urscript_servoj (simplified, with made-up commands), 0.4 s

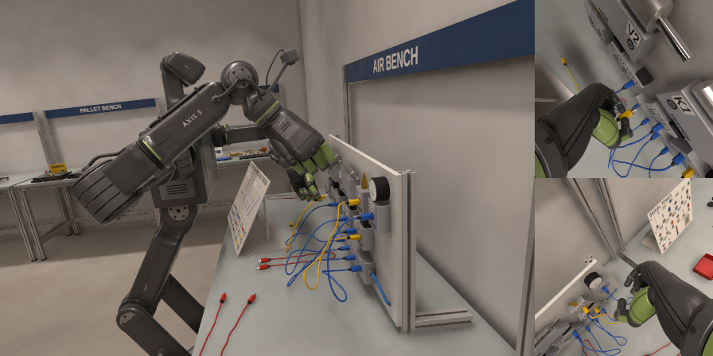R joints 92 96 -58 114 88 -85 99, 409 -443 414, 44 54 -71, 45 -82 -34, 14, tips 17 27 106, 17 67 108, 6 44 74, -10 40 66, -21 39 60. L joints 90 7 -94 104 -117 89 10, 452 -91 206, 36 -61 -70, -24 -79 56, 3, tips 18 -32 106, 18 -57 108, 6 -44 66, -10 -42 58, -22 -41 53. Torso joints 459. Base. Camera 307 -1061 554, -2 97 -25, 99 -1 -11
right: servoj([1.6135, 1.6746, -1.0195, 1.9864, 1.5311, -1.4891, 1.7280])
right: rq_move(218)
right: set_thumb([0.017, 0.027, 0.106])
right: set_index([0.017, 0.067, 0.108])
right: set_middle([0.006, 0.044, 0.074])
right: set_ring([-0.010, 0.040, 0.066])
right: set_little([-0.021, 0.039, 0.060])
left: servoj([1.5689, 0.1294, -1.6380, 1.8238, -2.0388, 1.5500, 0.1737])
left: rq_move(247)
left: set_thumb([0.018, -0.032, 0.106])
left: set_index([0.018, -0.057, 0.108])
left: set_middle([0.006, -0.044, 0.066])
left: set_ring([-0.010, -0.042, 0.058])
left: set_little([-0.022, -0.041, 0.053])
set_torso([0.459])
set_base([0.000, 0.000, 0.0000])

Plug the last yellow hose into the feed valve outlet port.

right: servoj([1.6141, 1.6731, -1.0188, 1.9903, 1.5302, -1.4903, 1.7321])
right: set_thumb([0.017, 0.026, 0.106])
right: set_index([0.017, 0.067, 0.107])
right: set_ring([-0.010, 0.040, 0.067])
left: servoj([1.4306, -0.0551, -1.6520, 1.5563, -2.1746, 1.5472, 0.3212])
left: rq_move(255)
left: set_thumb([0.018, -0.034, 0.105])
left: set_index([0.019, -0.053, 0.106])
left: set_middle([0.006, -0.045, 0.064])
left: set_ring([-0.010, -0.042, 0.057])
left: set_little([-0.022, -0.042, 0.052])
set_base([0.000, 0.000, -0.0002])
